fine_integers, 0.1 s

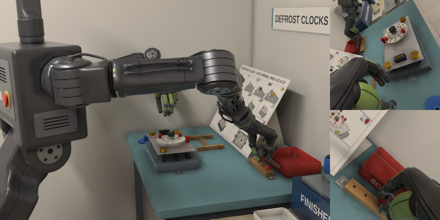R 632 -244 48, 6 -3 -100, 96 -29 7, 2, tips 15 37 124, 24 54 126, 6 55 125, -10 43 56, -22 42 51. L 559 193 126, 0 0 -100, 8 100 0, 35, tips 15 -22 125, 24 -72 125, 7 -72 125, -10 -40 66, -21 -39 60. Base. Camera -305 -1091 514, 54 80 -24, 82 -57 -3
63199,-24426,4792,24694,18388,451,245,1455,3694,12393,2382,5397,12569,605,5483,12509,-1010,4270,5561,-2183,4195,5059,55877,19349,12584,1197,31355,-42,3538,1518,-2171,12462,2357,-7202,12537,673,-7215,12537,-964,-4050,6619,-2128,-3912,5951,0,0,0

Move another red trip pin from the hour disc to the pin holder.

63310,-24525,4464,24696,18391,455,0,1634,4866,12010,2184,4598,12270,544,5005,12285,-1022,4264,5566,-2113,4119,5125,55881,19329,12588,1196,31355,-46,3570,1532,-2142,12465,2358,-7165,12587,677,-7234,12543,-968,-4067,6623,-2104,-3909,5940,3,1,-1
